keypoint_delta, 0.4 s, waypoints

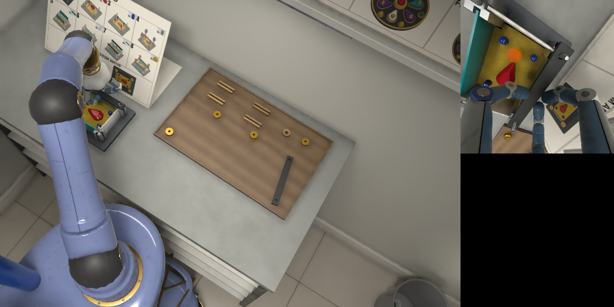R -303 1164 699, 4 100 6, 52 -7 85, 19, tips 0 -23 132, 11 9 130, -11 9 130. Base. Camera 2079, 7 91 40, 100 -7 0

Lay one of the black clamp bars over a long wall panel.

R500500500492501487508499512t500495500i512504503m488504502 B500500500
